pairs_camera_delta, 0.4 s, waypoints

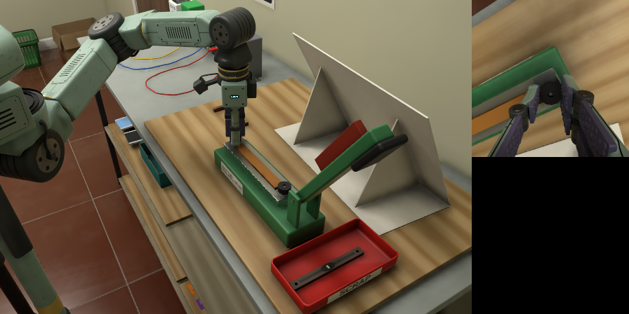R -1 -53 937, 2 79 61, -2 -61 79, 25. Camera 638, -3 -79 -61

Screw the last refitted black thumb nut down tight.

rotation rx=+0.2 ry=+4.3 rz=+3.1 grip=+15
